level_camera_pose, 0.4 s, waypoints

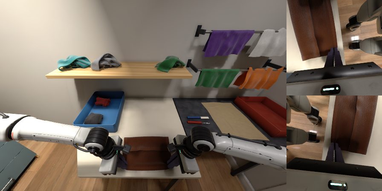R 136 559 167, -23 97 1, 0 -1 100, 5. L -93 559 163, 23 97 0, -2 0 -100, 4. Base. Head 0 38. Camera 576, 0 61 79, 100 0 0
R534640292477597501500499600005 L477640291523597500498500400004 B500500500 E500500

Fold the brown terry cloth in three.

R534640292478598499501502600004 L476640290523597499499499400004
